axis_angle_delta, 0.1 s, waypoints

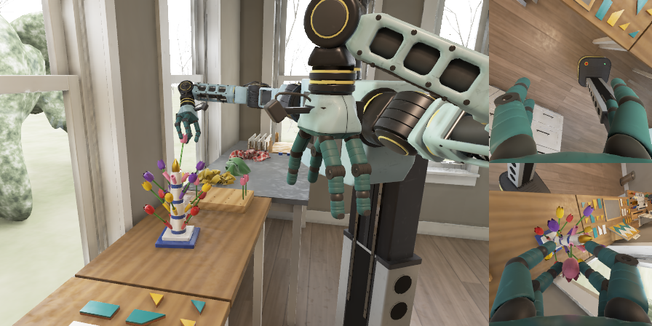R 370 -535 367, 11 67 -74, 60 55 58, 40, tips 19 -28 131, 19 28 131, -19 19 132, -19 -18 132. L 297 331 447, 0 0 -100, 0 -100 0, 112, tips 19 66 131, 19 -66 131, -19 -66 131, -19 66 131. Base. Camera 537 721 604, -29 -92 -26, -95 30 1

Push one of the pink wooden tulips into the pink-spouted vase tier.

right position: 0.0 0.3 -0.1; rotation: -0.54 0.79 -0.28 0.4; gripper: 4.1; thumb: 0.0 0.0 -0.1; index: 0.0 0.0 0.0; middle: 0.0 -1.5 -0.5; ring: 0.0 1.5 -0.6
left position: 0.0 0.0 0.0; rotation: -0.57 -0.82 0.02 0.1
base: 0.0 0.0 0.0
